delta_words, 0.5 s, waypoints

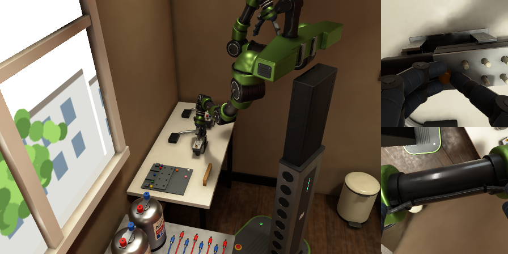R 373 635 1705, 0 100 0, -71 0 71, 126, tips 0 -75 146, 12 74 147, -12 74 147. L 1 1308 1762, 2 100 2, -47 3 -88, 4, tips 0 14 145, 12 -6 146, -12 -7 146. Base. Camera 2261, -3 58 82, 100 5 0

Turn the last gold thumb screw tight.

R right 0 L right 1 up 1 near 1 cw 68 close 4t500488495i500507497m500506497 B500500500
